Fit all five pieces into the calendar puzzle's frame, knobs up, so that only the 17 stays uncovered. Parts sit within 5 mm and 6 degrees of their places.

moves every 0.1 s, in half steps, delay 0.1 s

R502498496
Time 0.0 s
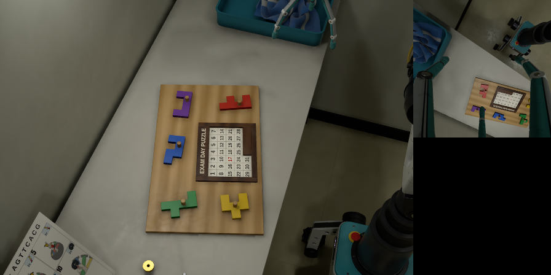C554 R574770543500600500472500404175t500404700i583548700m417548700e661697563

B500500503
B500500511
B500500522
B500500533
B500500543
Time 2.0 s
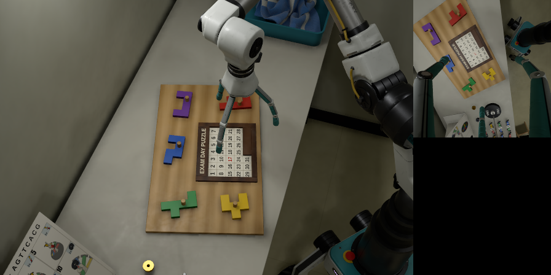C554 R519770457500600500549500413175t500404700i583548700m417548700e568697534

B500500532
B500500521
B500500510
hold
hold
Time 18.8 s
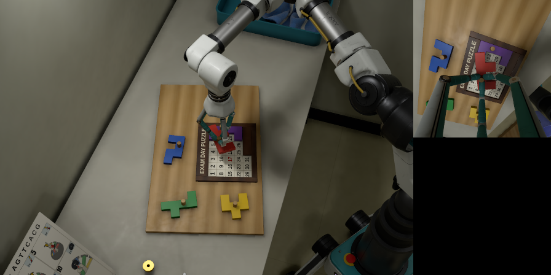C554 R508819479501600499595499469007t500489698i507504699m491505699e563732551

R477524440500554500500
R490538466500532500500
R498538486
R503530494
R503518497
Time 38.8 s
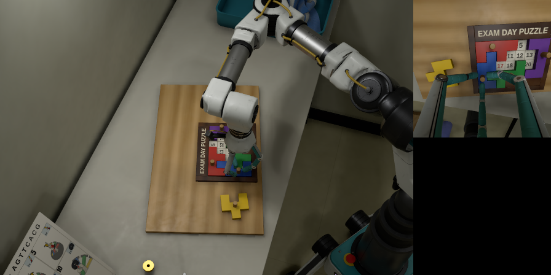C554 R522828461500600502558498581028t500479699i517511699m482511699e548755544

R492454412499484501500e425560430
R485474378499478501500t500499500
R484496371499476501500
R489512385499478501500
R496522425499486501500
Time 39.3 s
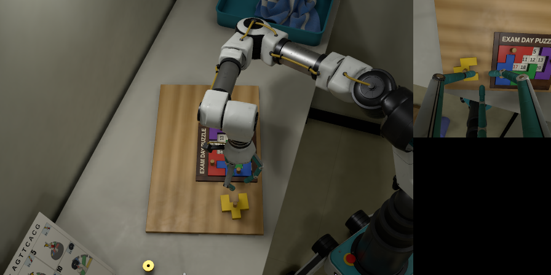C554 R520820443500600501549499587038t500474700i522513700m478512699e532768527

R499522460499492501500
R501516486
hold
hold
hold
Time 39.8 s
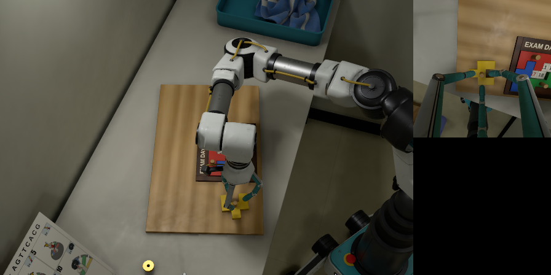C554 R519824433500600500543500590038t500474700i522513700m478512699e527773519

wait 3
R504496499
hold
hold
R503508497t500506500i495497500m505497500
R501520499t500511500i490494500m510495500
R503530500t500512500i489494500m510494500
R503530500t500503500i498499500m502499500
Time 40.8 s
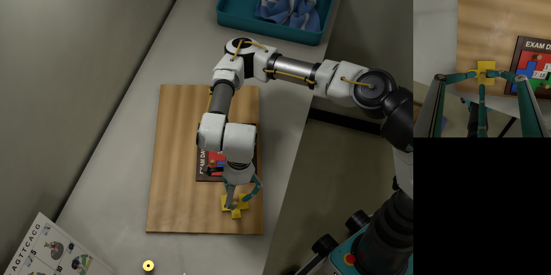C554 R519826433499600500543500590027t500480700i517510700m483510700e527773519

R503522500500500500500t500506498i493496497m507496497
R501514499t500511496i486492494m514492494
Rt500517494i479487491m521488491
Rt500515495m517490493
hold
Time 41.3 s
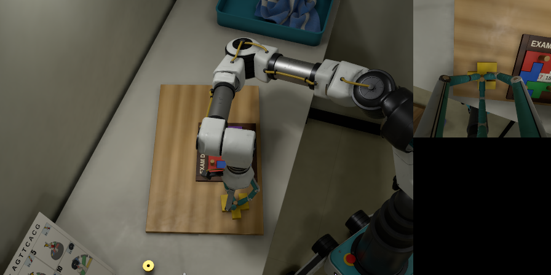C554 R519830433500600500543500590007t500489698i508505698m492505697e528774520

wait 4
R503498500
R503490500
R503478500
R504462499
R504452499
R503456497
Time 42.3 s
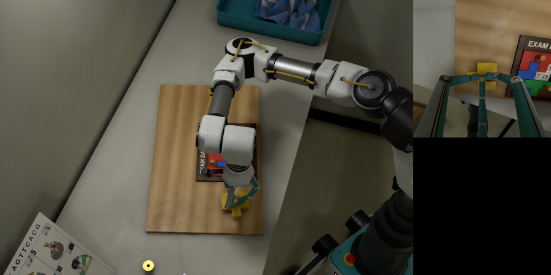C554 R519827433500600500543500590007t500489698i508505698m492505697e528774519

R501464499
hold
R503488500
hold
hold
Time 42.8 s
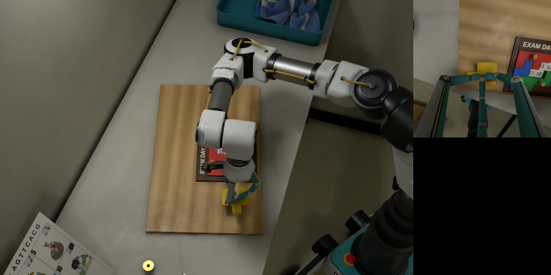C554 R519822433500600500543500590007t500489698i508505698m492505697e527773518

hold
R501488510500510500500
R499480525500522500500
R495476551500546500500
R493482575500566500500
R491488593500584500500
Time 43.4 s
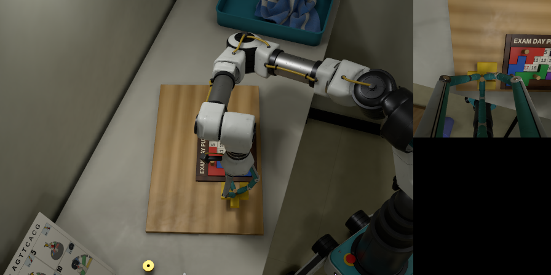C554 R518819438500600500556500583007t500489698i508505698m492505697e529771521

R490494602501592501500i483487492m516489493
R489496606501596501500
R487496604501596501500
R486496606501596501500
R489496606501596501500
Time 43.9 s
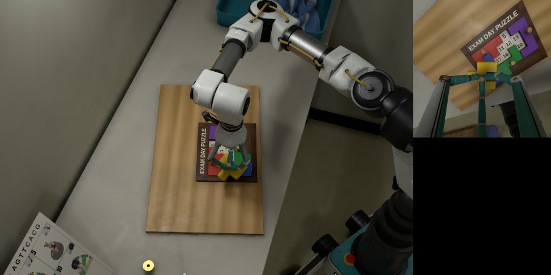C554 R515819460500600501595500530007t500489698i509505698m492505697e544758540

R489498606501596501500e593422556
R489498603501594501500e589434549
R491502596500586500500e581442537
R490508583500576500500e567454528
R495524559501554501500
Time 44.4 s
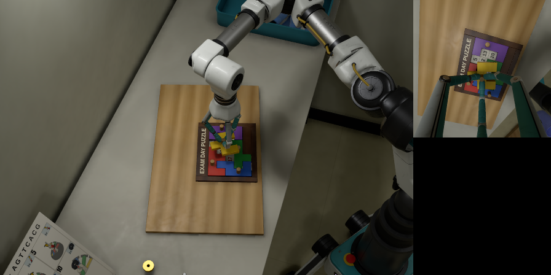C554 R512819481500600501593501464007t500489698i509505698m492505697e562743552

R497538532501532501500
R501540513
R501532504
R503518500
hold
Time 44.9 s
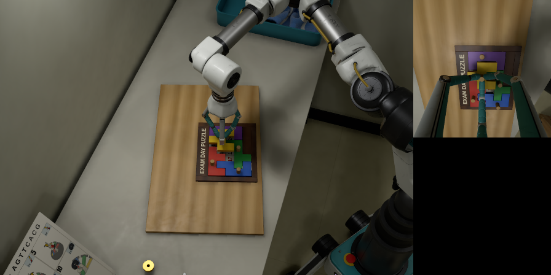C554 R511826487500600502585501447007t500489698i509505698m492505697e567739554

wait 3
R501498499
R501500499499500501500
R501504499
R504508499
R504510499
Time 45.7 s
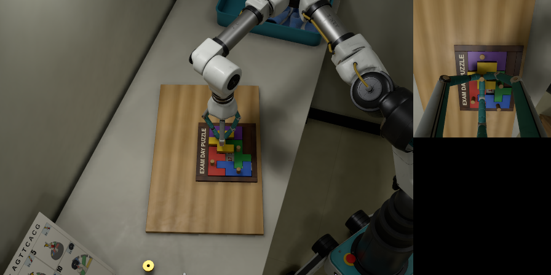C554 R511827487499600501585501447007t500489698i509505698m492505697e567739554

R503510497
R501510499
R501508499
hold
hold
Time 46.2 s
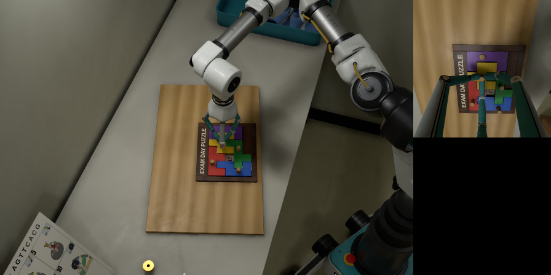C554 R511830487499600501585501447007t500489698i509505698m492505697e567739554

Ri484487493
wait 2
Rt500507498i492493497m508495497
Rt500501500i500500499m500500501
R503496500t500499500i501501500m499500500
Rt500499500i501501500m499501500
Rt500498500i501500500m498501499
R503494497t500497500i502501500
R503482497t500491500i509505500m492505500
R503462497t500489501i510506501m489506502
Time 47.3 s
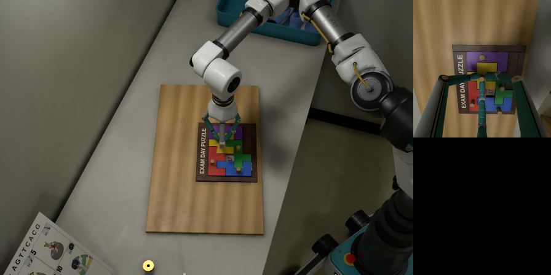C554 R511830487499600501585501447013t500486699i511506698m490506698e567739554

R509432498i509505501
R513406496m495503501
R526386493m498501500e520492506
R533382489t500499500
R539394486
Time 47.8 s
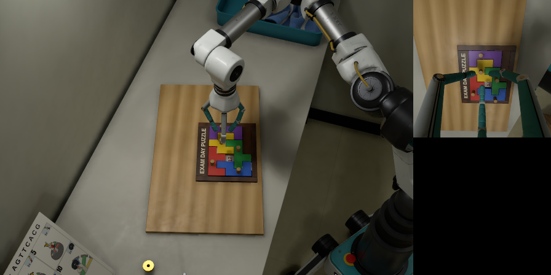C554 R512817487499600501585502447037t500475700i522513699m478513699e569737555

R539414489
R530440491
R521464494
R512482495
hold
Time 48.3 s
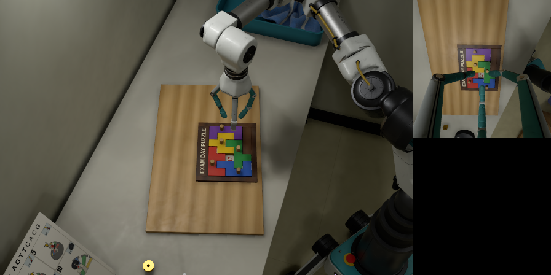C554 R519800485499600501585502447038t500474700i522513699m478513699e572736556

hold
hold
hold
hold
hold
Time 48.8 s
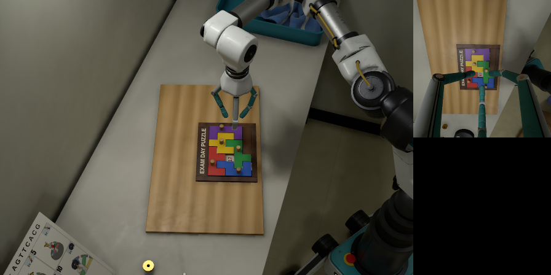C554 R519799485499600501585501447038t500474700i522513699m478513699e572736556

hold
hold
hold
hold
hold
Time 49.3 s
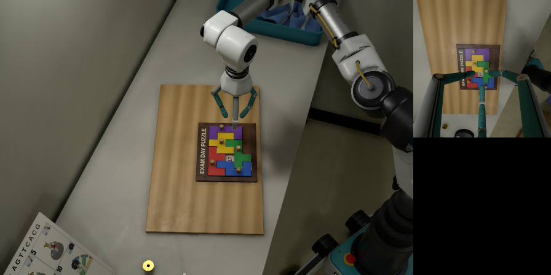C554 R519799485499600501585501447038t500474700i522513699m478513699e571736556

done
